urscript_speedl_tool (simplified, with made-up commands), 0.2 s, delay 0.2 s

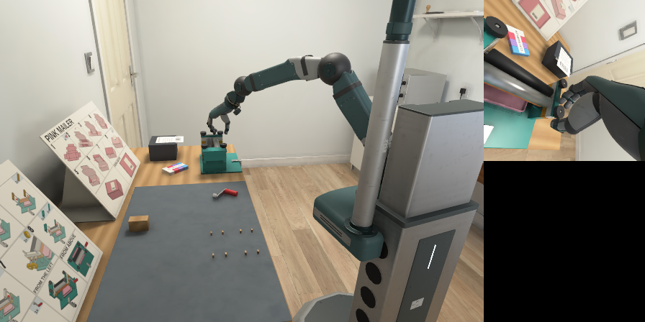R -88 409 1282, 8 96 28, -97 0 25, 34, tips 15 22 125, 23 71 126, 6 71 125. Base. Camera 527, 0 39 92, 100 -1 0

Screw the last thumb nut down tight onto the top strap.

speedl(in_tool([0.000, 0.000, 0.000, 0.00, 0.00, 0.00]), a=5)
rq_move(210)
set_thumb([0.000, 0.000, 0.000])
set_index([-0.004, -0.003, 0.000])
set_middle([0.000, -0.030, 0.000])
set_base([0.000, 0.000, 0.00])
